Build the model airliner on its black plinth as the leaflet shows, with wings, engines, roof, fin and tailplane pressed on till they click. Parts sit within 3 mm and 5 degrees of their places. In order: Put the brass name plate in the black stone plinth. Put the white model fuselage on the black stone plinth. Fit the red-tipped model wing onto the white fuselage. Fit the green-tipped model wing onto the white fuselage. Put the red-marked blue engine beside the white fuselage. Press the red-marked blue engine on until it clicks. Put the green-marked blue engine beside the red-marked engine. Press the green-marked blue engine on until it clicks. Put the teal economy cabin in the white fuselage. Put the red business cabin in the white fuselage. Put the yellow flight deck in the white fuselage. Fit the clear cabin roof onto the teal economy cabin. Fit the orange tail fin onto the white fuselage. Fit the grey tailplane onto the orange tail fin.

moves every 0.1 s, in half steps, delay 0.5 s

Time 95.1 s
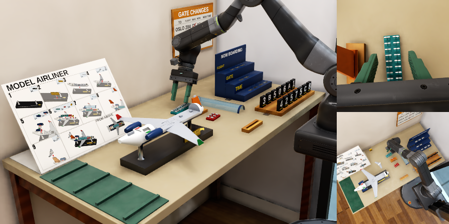C521 R503640643477591466418501557054e573528616

R503532499
R503532499
R503526499
R503516499
R503508499
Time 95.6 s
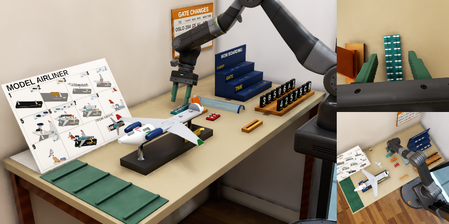C521 R503643643477591466418500557054e572529616

R502502501
R502500501
hold
hold
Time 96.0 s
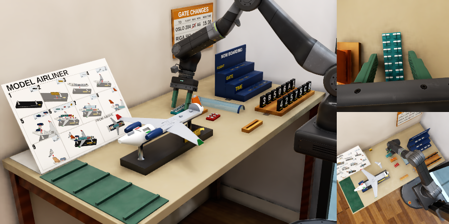C521 R503649642477591466418501557054e570532617

R503498499502500501460
R503498499502500501460
R500498500499500502460
R500498500499500502460
R502498501500500500467
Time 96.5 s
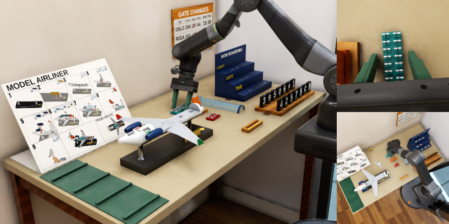C521 R503649643477591466418501557054e570532618

hold
R503492499
R503480499
R503456499
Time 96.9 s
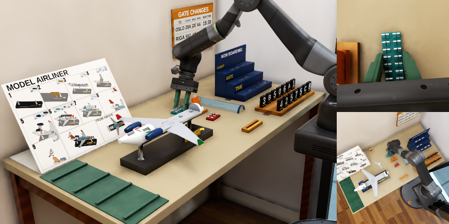C521 R503649643477591467418500557033e570532618

R501430498
R500418489
R497420473
R493436449500502500500
R490454422
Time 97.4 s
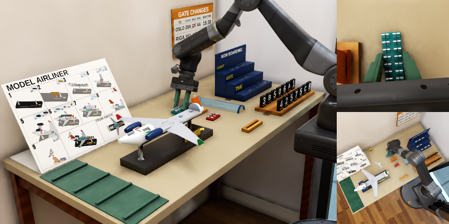C521 R503646642477591467418500557033e572530617

R487466402500502500500
R488474393500502500500
R486476393500504500500
R486478393
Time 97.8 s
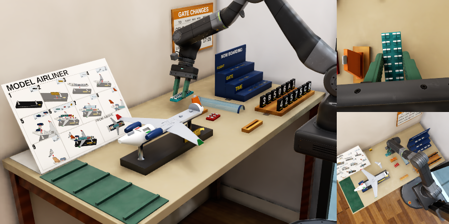C521 R502630639477591467418500557033e577521610

R487476391497502501500
R487476391497502501500
R487476391500504500500
R487478391500504500500
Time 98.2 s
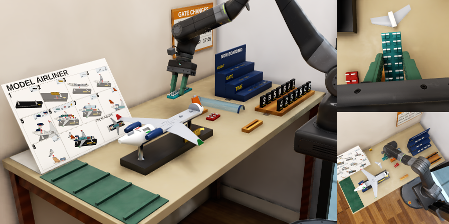C521 R499624618476592468419500559033e580515598

R487478391
R486476393499502502500
R486474393
R486476393500504500500
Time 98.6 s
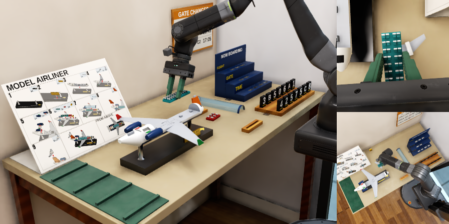C521 R496619595475591468420500560033e583512586

R487482397
R489494409498502499500
R493510431497502501500
R496530458
